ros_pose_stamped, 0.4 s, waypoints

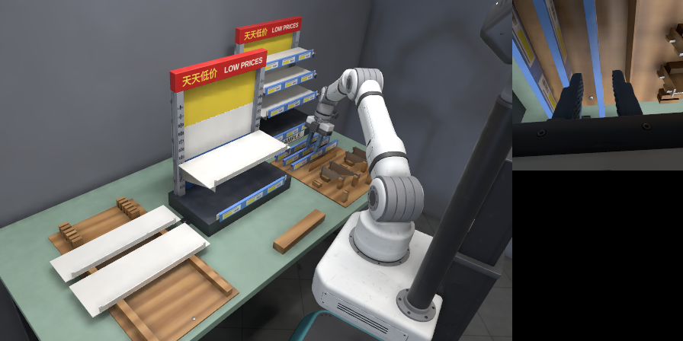R 488 -505 80, 5 24 -97, -98 21 0, 32. Base. Camera -20 883 937, 40 -72 -57, -84 -53 8
pose: {position: {x: 0.4880, y: -0.5053, z: 0.0795}, orientation: {x: -0.624, y: 0.772, z: 0.075, w: 0.096}}
gripper: {position: 0.0316}
base: {forward: 0.0000, left: 0.0000, turn_left: 0.000}

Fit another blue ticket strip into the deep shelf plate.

pose: {position: {x: 0.4821, y: -0.5386, z: 0.0431}, orientation: {x: -0.627, y: 0.776, z: 0.046, w: 0.057}}
base: {forward: 0.0001, left: 0.0000, turn_left: 0.000}
